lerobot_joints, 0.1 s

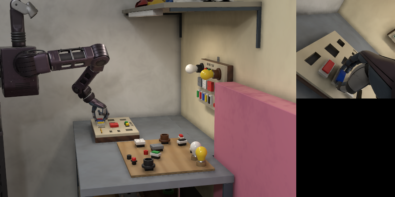R joints 99 5 -130 115 49 -76 138, 432 22 63, 0 0 -100, 98 -21 0, 29, tips 13 18 104, 20 60 105, 5 60 106, -8 33 56, -18 32 50. Torso joints 711. Base. Camera -164 -2043 564, 38 91 -18, 92 -39 -2
{"j1.pos": 98.7, "j2.pos": 4.7, "j3.pos": -130.3, "j4.pos": 115.5, "j5.pos": 48.6, "j6.pos": -75.5, "j7.pos": 137.9, "grip.pos": 36, "thumb_x.pos": 12.7, "thumb_y.pos": 17.8, "thumb_z.pos": 104.4, "index_x.pos": 19.9, "index_y.pos": 59.7, "index_z.pos": 105.4, "middle_x.pos": 5.3, "middle_y.pos": 59.8, "middle_z.pos": 105.5, "ring_x.pos": -8.4, "ring_y.pos": 33.3, "ring_z.pos": 55.9, "little_x.pos": -18.0, "little_y.pos": 32.4, "little_z.pos": 50.1, "t1.pos": 710.8, "forward.pos": 0.0, "left.pos": 0.0, "turn_left.pos": 0.0}

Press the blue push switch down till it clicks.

{"j1.pos": 98.7, "j2.pos": 4.7, "j3.pos": -130.2, "j4.pos": 115.4, "j5.pos": 48.6, "j6.pos": -75.5, "j7.pos": 137.9, "grip.pos": 16, "thumb_x.pos": 13.6, "thumb_y.pos": 27.8, "thumb_z.pos": 102.6, "index_x.pos": 19.0, "index_y.pos": 56.4, "index_z.pos": 104.6, "middle_x.pos": 5.3, "middle_y.pos": 55.5, "middle_z.pos": 103.7, "ring_x.pos": -8.4, "ring_y.pos": 33.5, "ring_z.pos": 52.7, "little_x.pos": -17.0, "little_y.pos": 32.4, "little_z.pos": 48.1, "t1.pos": 710.7, "forward.pos": 0.0, "left.pos": -0.2, "turn_left.pos": 0.0}
